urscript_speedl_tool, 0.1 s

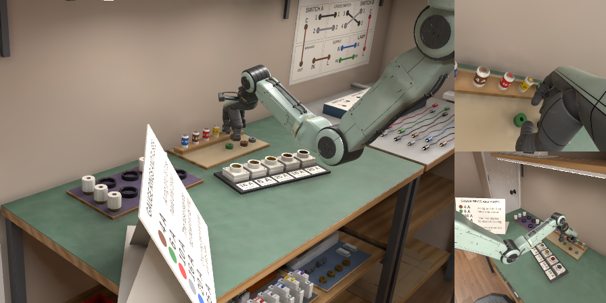R 66 676 1754, 0 100 0, -28 0 96, 20, tips 22 29 128, 23 84 130, 8 53 90, -13 48 80. Base. Camera 723, 3 38 92, 100 -8 0

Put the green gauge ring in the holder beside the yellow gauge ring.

speedl(in_tool([-0.003, -0.001, 0.113, 0.00, 0.00, 0.00]), a=5)
rq_move(210)
set_thumb([0.000, 0.000, 0.000])
set_index([0.000, 0.000, 0.000])
set_middle([0.000, 0.000, 0.000])
set_ring([0.000, 0.000, 0.000])
set_base([0.000, 0.000, 0.00])
